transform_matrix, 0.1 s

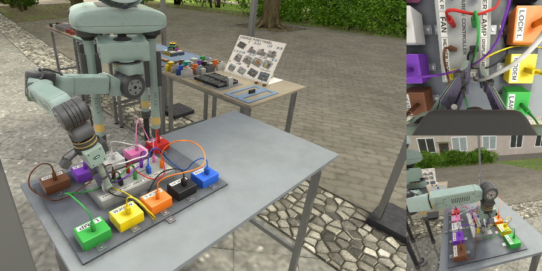R 715 -159 79, -8 23 -97, 94 34 0, 17. Base. Camera 1501 -171 628, -82 34 -46, 37 93 3
matrix: -0.335 0.939 -0.083 0.715 0.911 0.345 0.227 -0.159 0.242 0.001 -0.970 0.079; gripper: 0.017
base: 0.000 0.000 0.000

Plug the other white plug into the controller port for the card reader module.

gripper: 0.027
